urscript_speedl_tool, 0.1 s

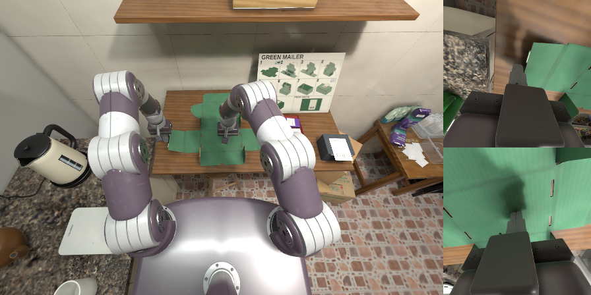R 30 777 490, 1 100 0, 100 -1 2, 0. L -276 758 485, 0 100 -1, 100 0 5, 0. Base. Head 0 60. Camera 792, 0 87 50, 100 0 0

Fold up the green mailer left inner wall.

speedl(in_tool([0.000, 0.000, 0.000, 0.00, 0.00, 0.00]), a=5) # right
rq_move(241) # right
speedl(in_tool([-0.002, 0.028, -0.022, 0.00, 0.00, 0.00]), a=5) # left
rq_move(255) # left
set_base([0.000, 0.000, 0.00])
set_head([0.00, 0.00])
